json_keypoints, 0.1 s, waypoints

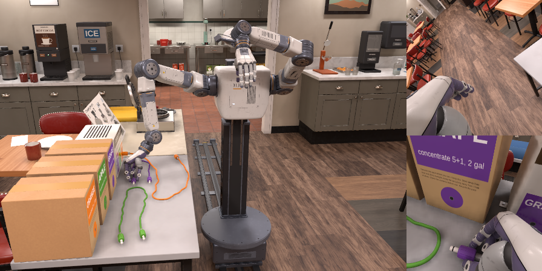R 438 -575 17, 51 4 -86, 8 -100 0, 9, tips 15 29 125, 15 61 126, 7 43 74, -10 41 66, -21 39 60. L 516 -98 474, 0 0 -100, -100 0 0, 96, tips 15 12 123, 21 -106 124, 4 -106 125, -13 -107 122, -28 -104 102. Base. Camera 1918 -373 739, -94 8 -33, 9 100 0
{"right": {"points": [376.9, -579.5, 120.2, 436.4, -560.2, 16.8, 438.7, -588.9, 16.8], "thumb": [15.2, 28.6, 124.7], "index": [15.4, 61.2, 126.5], "middle": [6.6, 43.5, 73.9], "ring": [-10.1, 40.6, 66.4], "little": [-21.0, 38.7, 59.8]}, "left": {"points": [516.2, -98.4, 593.6, 458.2, -98.3, 473.6, 574.2, -98.3, 473.7], "thumb": [15.0, 12.0, 123.1], "index": [21.1, -105.6, 124.2], "middle": [4.0, -106.2, 125.3], "ring": [-12.6, -106.9, 121.5], "little": [-28.2, -104.4, 102.2]}, "base": [0.0, 0.0, 0.000]}

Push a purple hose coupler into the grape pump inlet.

{"right": {"points": [378.1, -579.1, 120.3, 437.1, -564.7, 16.3, 438.5, -584.7, 16.3], "thumb": [17.1, 48.1, 118.1], "index": [19.3, 41.0, 118.3], "middle": [6.6, 43.5, 71.4], "ring": [-10.1, 40.6, 63.4], "little": [-20.5, 38.7, 57.3]}}
